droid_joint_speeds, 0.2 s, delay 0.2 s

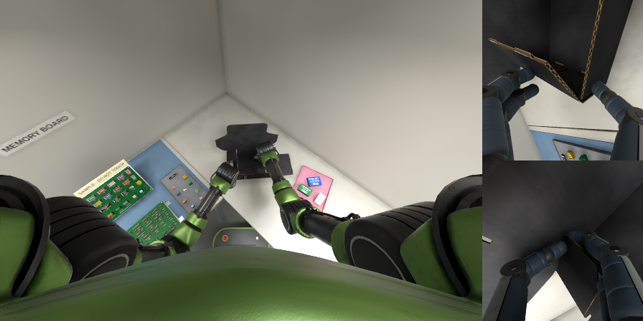R joints -14 11 70 -17 -84 -38, 565 -110 16, 40 28 -87, 43 78 45, 0, tips 0 -3 141, 12 13 148, -12 9 146. L joints -31 -9 102 -2 -90 33, 463 61 89, 69 3 -72, -72 -3 -69, 69, tips 0 46 145, 12 -42 146, -12 -38 146. Torso joints 812. Base. Head 0 63. Camera 94 1 938, 45 0 -89, 0 -100 0

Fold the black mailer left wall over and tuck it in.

[0.00, 0.00, 0.00, 0.00, 0.00, 0.00, 1.00, 0.000, 0.000, 0.000, 0.000, 0.000, 0.000, 0.000, 0.000, 0.000, -0.03, 0.32, -0.32, -0.13, -0.53, -0.41, 0.59, 0.000, 0.000, 0.000, 0.000, 0.000, 0.000, 0.000, 0.000, 0.000, 0.000, 0.000, 0.000, 0.00, 0.00, 0.00]
